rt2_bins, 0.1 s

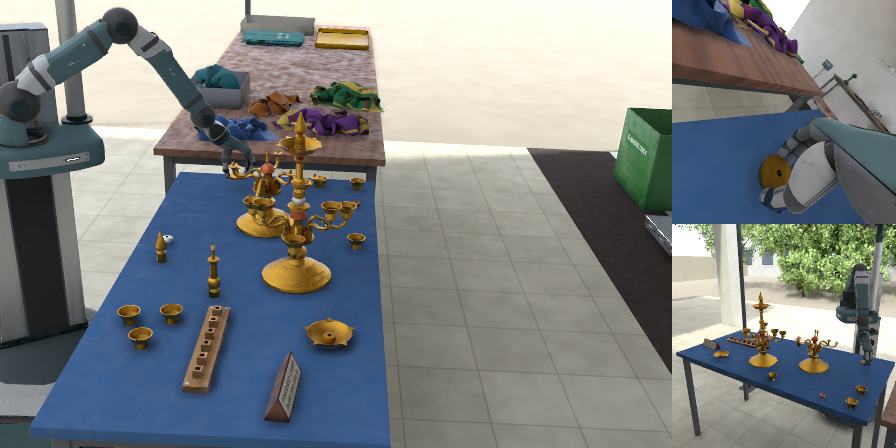R 95 623 53, 0 0 -100, 7 100 0, 45, tips 15 14 124, 21 75 125, 4 73 125. Base. Camera 2158 -291 931, -77 48 -42, 51 86 4

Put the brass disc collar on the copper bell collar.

0 129 128 130 128 128 127 175 128 128 128 128 128 128 128 128 128 128 128 128
